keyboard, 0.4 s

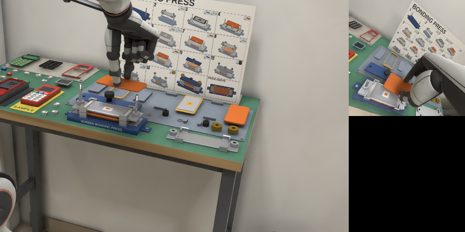R -99 392 1047, -2 100 1, 39 0 92, 18, tips 21 38 177, 21 91 179, 10 64 89, -15 60 80, -31 59 73. Base. Camera 523, 4 43 90, 100 -9 0

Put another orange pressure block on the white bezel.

> a29 f45 s7 q6 x15
